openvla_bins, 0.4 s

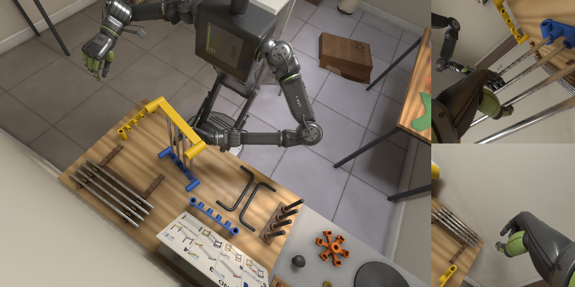R -406 -241 788, -33 71 63, -30 55 -78, 7, tips 15 31 125, 16 63 125, 6 43 74, -10 40 66, -22 39 59. L -140 19 907, -75 55 -37, 65 70 -28, 51, tips 15 -13 124, 21 -79 125, 4 -79 125, -13 -81 121, -31 -109 99. Base. Camera 1037, 11 -45 -89

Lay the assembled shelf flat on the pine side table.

128 128 128 128 128 128 18 128 128 128 128 128 128 128 128 128 128 128 128 128 128 128 131 116 110 143 123 120 97 128 128 128 128 128 128 128 128 128 128 128 128 128 127 128 128 128 128
